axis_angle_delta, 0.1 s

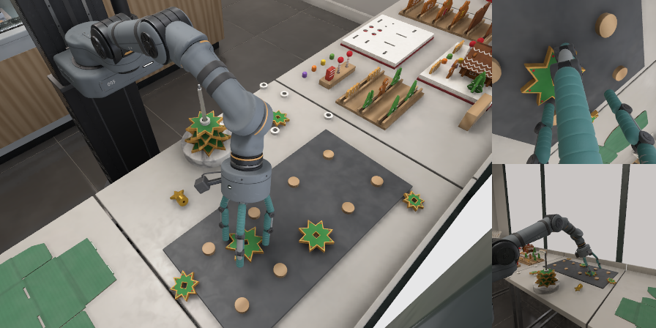R 787 -82 39, 27 -34 -90, 96 18 22, 90. Base. Camera 1048 -294 725, -48 42 -77, 69 72 -3

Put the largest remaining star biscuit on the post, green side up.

position: 0.1 -0.2 -0.5; rotation: -0.21 -0.90 0.37 0.2
base: 0.0 0.0 0.0
